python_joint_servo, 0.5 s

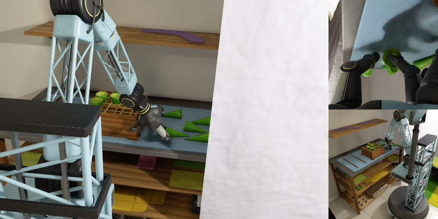R joints -1 16 -19 135 -91 17 48, 581 -259 40, 35 -49 -80, 89 43 12, 15, tips 0 -21 175, 30 125 157, 0 18 178, -30 121 160. Torso joints 331. Base. Camera -720 -345 781, 90 7 -43, 9 -99 4
arm.servo_j([-0.024, 0.287, -0.337, 2.352, -1.590, 0.297, 0.829])
arm.gripper.move(0.015)
arm.move_thumb(0.000, -0.021, 0.175)
arm.move_index(0.030, 0.125, 0.157)
arm.move_middle(0.000, 0.018, 0.178)
arm.move_ring(-0.030, 0.121, 0.160)
torso.move(0.331)
base.move(0.000, 0.000, 0.000)

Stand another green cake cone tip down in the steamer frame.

arm.servo_j([-0.025, 0.285, -0.336, 2.351, -1.576, 0.298, 0.814])
arm.gripper.move(0.006)
arm.move_thumb(0.000, -0.017, 0.175)
arm.move_middle(0.000, 0.013, 0.178)
arm.move_ring(-0.030, 0.124, 0.157)
